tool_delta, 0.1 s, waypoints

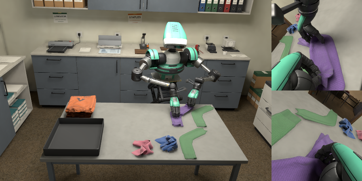R 371 992 1630, 11 99 0, 4 0 -100, 65, tips 15 7 125, 21 87 126, 4 87 126, -13 87 122, -27 89 109. L 497 969 1745, -1 100 -1, 59 1 81, 0, tips 17 -46 121, 19 -60 126, 4 -56 125, -13 -52 122, -28 -54 110. Base. Camera 1012, 1 44 90, 100 -3 0

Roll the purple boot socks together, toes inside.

R499497501500500499509t500495500i500505500m500506500r500505500l499504498 L500501503500500498500t502480490i501519493m501507497r500499500l500499500 B500500500
